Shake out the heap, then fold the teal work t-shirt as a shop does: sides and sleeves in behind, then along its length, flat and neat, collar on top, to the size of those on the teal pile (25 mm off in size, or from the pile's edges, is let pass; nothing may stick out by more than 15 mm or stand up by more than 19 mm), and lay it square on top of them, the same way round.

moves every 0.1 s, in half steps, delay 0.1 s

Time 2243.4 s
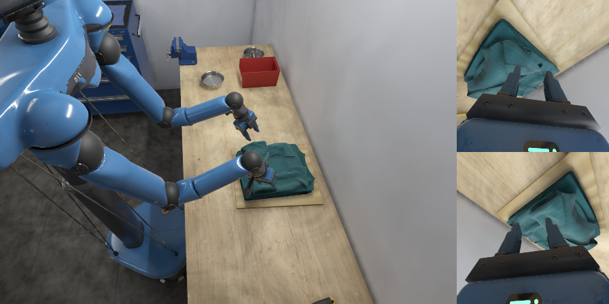C554 R543738376539591515413531539050e448713348 L531738441542591499568469566049e432713443

R496496495489470496504 L496494500513530498500
R496496495488470495500 L495498498513530498500
R493496495488470495500 L495498498513530500503
R493496495488472495500 L496496500513530500500
R493498495488472495503 L497496499513528498500
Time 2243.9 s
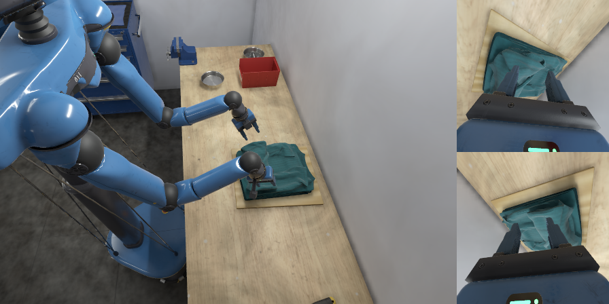C554 R542737375539591516408538509054e447713347 L530737441542591498584462539056e431714443

R496500495489476496500 L497498499509524500500
R496500497492484497500 L497500499506516499500
L498500501504508500500
R498500501500498500500
L500500500500500500500
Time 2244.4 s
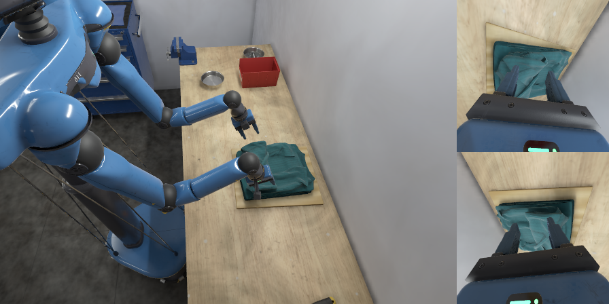C554 R541737374539591516409541489057e446714347 L529737441542591498589459519056e431714443

hold
R503498501500500500504 L500500500500500500505
R513498505501500497500 L513498500501500497500
R527498509499500494511 L529496499502500495512
R543500515500502491500 L547496500502498490500
